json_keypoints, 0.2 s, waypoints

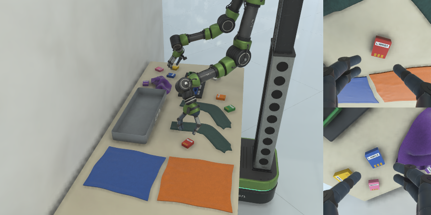R 576 -169 104, 31 -11 -94, 49 87 6, 58, tips 0 -38 146, 12 37 147, -12 37 147. L 353 556 95, 13 27 -96, -94 35 -3, 57, tips 0 38 146, 12 -37 147, -12 -37 147. Base. Camera 151 1810 1080, 22 -80 -55, -97 -23 -4
{"right": {"points": [538.8, -154.7, 217.2, 557.4, -202.5, 101.9, 595.4, -134.5, 106.2], "thumb": [0.0, -38.1, 145.6], "index": [11.5, 36.9, 146.9], "middle": [-11.5, 37.0, 146.9]}, "left": {"points": [337.9, 524.3, 209.3, 316.6, 569.8, 93.7, 389.2, 542.8, 95.7], "thumb": [0.0, 37.9, 145.6], "index": [11.5, -36.6, 146.7], "middle": [-11.5, -36.6, 146.7]}, "base": [0.0, 0.0, 0.000]}

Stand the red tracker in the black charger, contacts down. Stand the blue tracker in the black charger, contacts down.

{"right": {"points": [533.4, -160.5, 209.3, 565.7, -208.7, 97.3, 591.0, -135.3, 100.0], "thumb": [0.0, -38.4, 145.6], "index": [11.5, 36.8, 147.1], "middle": [-11.5, 36.8, 147.1]}, "left": {"points": [324.3, 514.2, 196.8, 309.1, 569.5, 84.5, 379.5, 536.0, 85.5], "thumb": [0.0, 37.7, 145.6], "index": [11.5, -37.4, 146.3], "middle": [-11.5, -37.4, 146.3]}, "base": [0.9, -0.3, 0.000]}
